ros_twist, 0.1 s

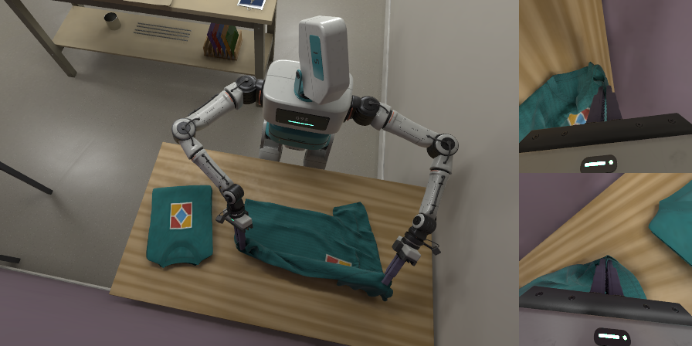R 622 -139 77, 57 21 -79, -41 -76 -50, 3. L 641 429 137, 79 -28 -55, 57 -2 82, 6. Base. Camera 824 -18 1384, -38 -8 -92, -21 98 0

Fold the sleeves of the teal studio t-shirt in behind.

right_twist: {linear: {x: 0.065, y: 0.004, z: -0.064}, angular: {x: 0.00, y: 0.04, z: -0.03}}
right_gripper: {position: 0.004}
left_twist: {linear: {x: 0.066, y: 0.011, z: -0.075}, angular: {x: 0.00, y: 0.00, z: 0.00}}
left_gripper: {position: 0.005}
cmd_vel: {linear: {x: 0.000, y: 0.000}, angular: {z: 0.00}}
